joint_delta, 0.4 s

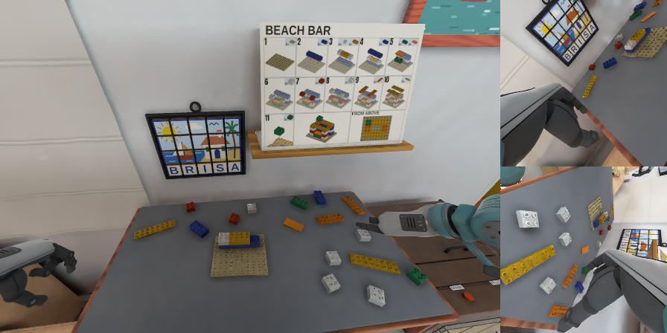R joints 102 117 -105 134 75 -38 -59, 373 -457 145, 51 -45 -73, 46 86 -21, 72, tips 15 -12 123, 16 105 124, 6 43 75. L joints 79 83 -74 129 70 -54 27, 440 301 153, 1 0 -100, -91 41 0, 26, tips 15 -18 125, 15 -75 126, 6 -44 74. Torso joints 274. Base. Head -16 34. Camera 166 -24 548, 80 -23 -56, -28 -96 0

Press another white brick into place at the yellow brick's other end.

R522533491505692386590500t500500500i500500500m500500500 L501500501500502498499499t500501500i500500500m500500500 T499 B500500500 E500500
